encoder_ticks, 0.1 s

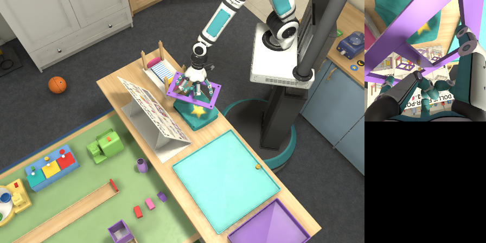R joints -29 19 130 43 21 -90, 432 278 229, 11 34 -93, 16 92 35, 39, tips 0 28 100, 92 -30 143, 16 22 108, -16 22 108, -88 -27 145. Torso joints 801. Base. Camera 279 1146 1518, 11 -47 -87, -98 -18 -3
1715,2261,3528,2536,2281,1029,39,0,28,100,92,-30,143,16,22,108,-16,22,108,-88,-27,145,801,0,0,2048

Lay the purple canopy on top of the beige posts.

1788,2259,3514,2521,2296,1037,39,0,28,100,102,-32,138,16,22,108,-16,21,109,-97,-28,141,801,0,0,2048
